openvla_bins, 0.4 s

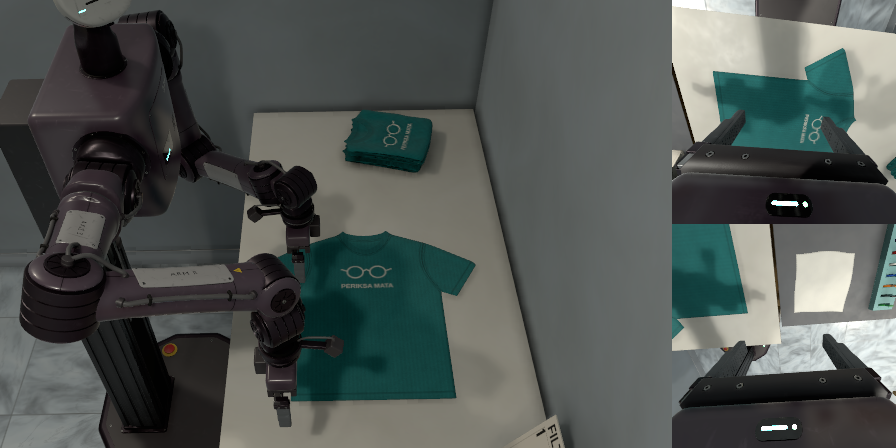R -87 287 1222, 1 68 74, 2 74 -68, 110. L -77 69 1526, 1 68 74, -2 -74 68, 110. Base. Camera 1402, -1 -68 -73

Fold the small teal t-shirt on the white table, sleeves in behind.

128 132 133 128 128 128 255 128 132 133 128 128 128 255 128 128 128
